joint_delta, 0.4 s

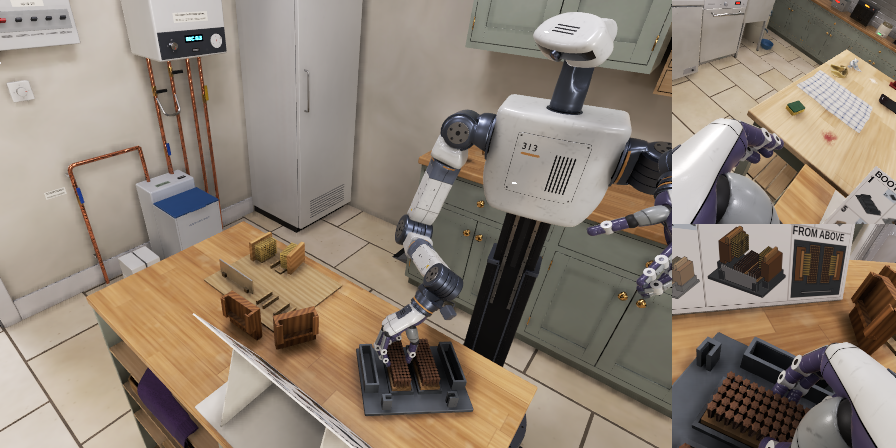R joints 7 14 -29 106 -20 -89 90, 510 -182 54, 23 16 -96, 55 -84 -1, 35, tips 15 21 124, 24 71 125, 6 71 125, -10 43 56, -22 42 51. L joints 78 56 -51 137 55 -89 134, 505 140 494, 46 -68 -57, -76 -63 15, 96, tips 15 12 123, 21 -106 124, 4 -106 125, -13 -107 122, -28 -104 102. Torso joints 880. Base. Camera 1189 -3 867, -75 -40 -53, -49 87 3

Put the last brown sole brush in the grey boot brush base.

R501500501502502497498487t500499500i500501500m500501500r500500500l501499501 Lt500500500i500500500m500500500l500500500 B500500500
